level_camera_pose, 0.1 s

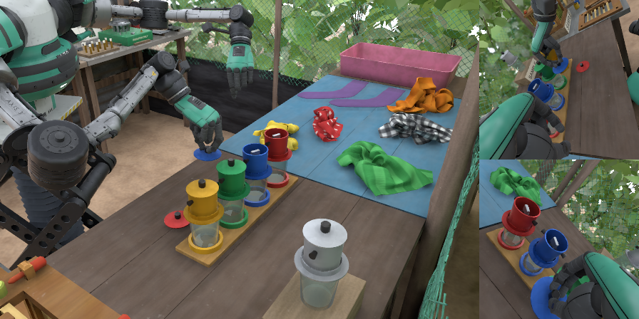R -87 475 879, -1 100 0, 95 1 -31, 7, tips 15 36 124, 24 59 125, 6 57 125, -10 41 58, -21 40 52. L -20 429 1125, 0 100 0, 7 0 100, 5, tips 15 -32 124, 15 -61 125, 6 -44 74, -10 -40 66, -21 -39 60. Base. Camera 649, -1 51 86, 100 1 0
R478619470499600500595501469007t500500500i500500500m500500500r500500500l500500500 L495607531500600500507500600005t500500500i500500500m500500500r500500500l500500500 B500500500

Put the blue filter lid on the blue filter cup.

R489611470499600500597501476000t501511496i499493498m500496498r500500499 Li500499500
